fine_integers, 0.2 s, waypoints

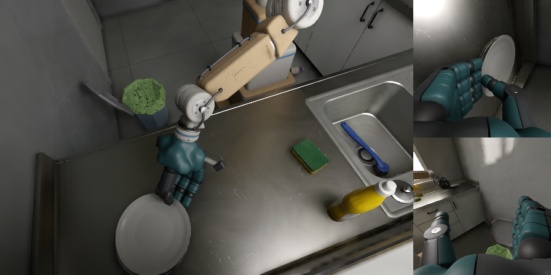R 598 -353 172, 50 85 -16, 83 -52 -18, 156, tips 0 -96 181, 43 93 184, 14 93 184, -14 93 184, -43 93 184. L 634 688 58, 47 45 -76, 54 52 66, 0, tips 0 10 179, 43 -10 182, 14 -10 182, -14 -10 182, -43 -10 182. Camera 563 903 673, -11 -49 -86, -95 32 -7
59827,-35318,17229,-17769,-8127,-13531,15640,0,-9582,18063,4273,9285,18368,1425,9285,18368,-1425,9285,18368,-4273,9285,18368,63379,68781,5763,10610,24932,9289,0,0,1013,17854,4273,-997,18240,1425,-1002,18242,-1424,-1002,18241,-4273,-993,18238

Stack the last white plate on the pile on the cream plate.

59831,-35311,17227,-17764,-8127,-13544,15640,0,-9581,18064,4273,9284,18368,1424,9284,18368,-1424,9284,18368,-4273,9284,18368,63312,68601,5802,10607,24940,9271,0,0,-592,17054,4273,-163,17895,1424,-166,17897,-1424,-166,17897,-4273,-258,17905
